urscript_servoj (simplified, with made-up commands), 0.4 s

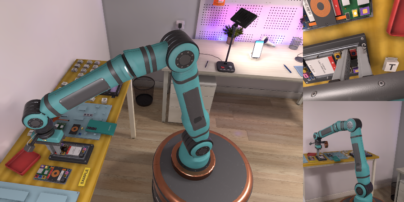R joints -35 11 101 0 68 114, 620 393 33, 0 0 -100, 98 19 0, 15. Camera 63 769 809, 24 -70 -67, -95 -32 0
servoj([-0.6132, 0.1892, 1.7703, -0.0018, 1.1817, 1.9902])
rq_move(220)

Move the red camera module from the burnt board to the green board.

servoj([-0.6148, 0.1867, 1.7730, -0.0048, 1.1744, 1.9930])
rq_move(229)
